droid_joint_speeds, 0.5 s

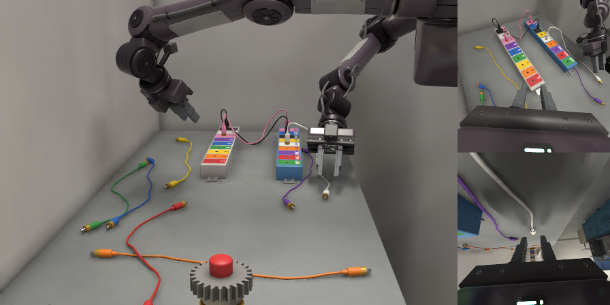R joints 65 37 -107 111 -24 3 -133, 303 86 43, -17 77 -62, -98 -22 0, 27. L joints 93 18 -124 32 -66 74 9, 626 164 169, -18 -69 -70, -97 26 0, 27. Torso joints 792. Base. Camera -12 1230 437, 43 -86 -28, -90 -44 -1

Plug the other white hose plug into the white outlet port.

[-0.10, -0.23, -0.01, -0.18, 0.05, -0.06, -0.02, 0.75, 0.00, 0.00, 0.00, 0.00, 0.00, 0.00, 0.00, 0.76, 0.000, 0.000, 0.000, 0.000]
